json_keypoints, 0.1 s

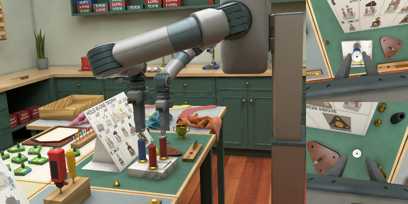R 475 -220 69, 0 0 -100, 0 -100 0, 58. L 469 121 186, 0 0 -100, 1 -100 0, 37. Base. Camera -126 1547 642, 34 -91 -22, -94 -34 -6
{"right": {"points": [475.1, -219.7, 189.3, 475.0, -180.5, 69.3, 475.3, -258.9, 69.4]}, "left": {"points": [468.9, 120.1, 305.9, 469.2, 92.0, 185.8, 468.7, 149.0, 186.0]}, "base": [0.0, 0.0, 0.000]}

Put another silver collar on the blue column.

{"right": {"points": [475.1, -219.6, 189.3, 475.1, -180.6, 69.3, 475.4, -259.0, 69.4]}, "left": {"points": [468.1, 121.1, 301.1, 468.4, 97.8, 181.0, 468.0, 145.1, 181.2]}}
